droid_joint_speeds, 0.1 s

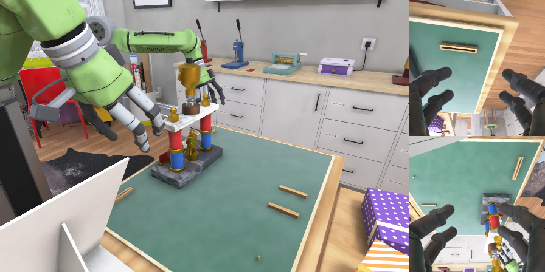R joints 35 0 56 65 105 -165 -92, 503 -360 248, 24 37 -90, -84 54 0, 59, tips 18 -38 147, 18 38 147, -18 38 147, -18 -38 147. L joints 1 6 61 21 35 -78 -100, 669 150 113, 38 -20 -90, 48 88 0, 68, tips 18 42 146, 18 -42 146, -18 -42 147, -18 42 146. Torso joints 834. Base. Camera 621 -734 424, 1 90 -45, 100 -2 -1

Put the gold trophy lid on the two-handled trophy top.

done
